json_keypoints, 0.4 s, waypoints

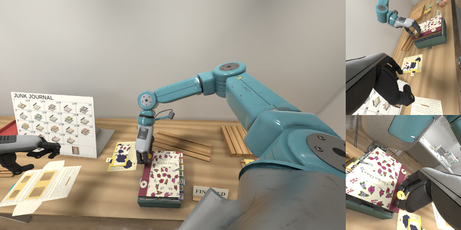R 400 -170 116, 0 -1 -100, -52 85 -1, 18, tips 13 31 124, 24 64 125, 7 63 124. L 549 101 202, 0 0 -100, -1 100 0, 20, tips 17 -22 106, 17 -71 108, 6 -43 74. Base. Head -43 40. Camera 136 -58 559, 56 -52 -64, -68 -73 0
{"right": {"points": [400.2, -168.8, 236.1, 410.3, -185.7, 116.2, 390.5, -153.6, 115.9], "thumb": [13.1, 30.7, 123.5], "index": [24.1, 63.6, 124.8], "middle": [6.6, 63.0, 124.3]}, "left": {"points": [548.8, 101.5, 322.0, 548.4, 121.5, 202.0, 548.8, 81.4, 202.0], "thumb": [17.0, -22.2, 106.4], "index": [16.9, -71.4, 107.8], "middle": [6.2, -43.3, 74.0]}, "base": [0.0, 0.0, 0.000], "head": [-0.750, 0.701]}

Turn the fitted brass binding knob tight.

{"right": {"points": [398.7, -170.1, 236.0, 396.7, -181.2, 116.0, 401.4, -159.0, 116.0], "thumb": [16.5, 42.0, 120.6], "index": [23.4, 59.3, 123.7], "middle": [6.5, 59.8, 123.2]}, "left": {"points": [548.4, 101.5, 322.2, 548.2, 121.7, 202.2, 548.5, 81.4, 202.2], "thumb": [16.9, -21.7, 106.6], "index": [16.9, -71.4, 107.9], "middle": [6.2, -43.5, 73.7]}, "base": [0.1, 0.0, 0.000], "head": [-0.749, 0.701]}
